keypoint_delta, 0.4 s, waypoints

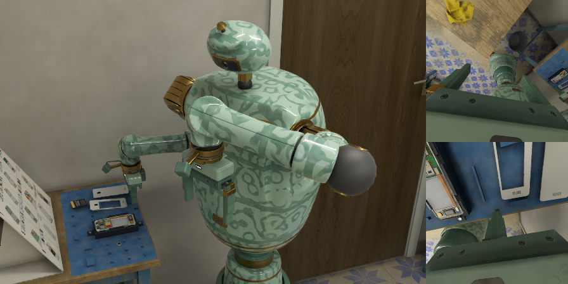R -285 1035 1586, 0 100 0, -31 0 95, 0. L -15 638 952, 0 100 0, -69 0 72, 110. Base. Camera 1074, 0 45 89, 100 1 0

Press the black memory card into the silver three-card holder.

R494515498501499495499499504 L500500500 B500500500
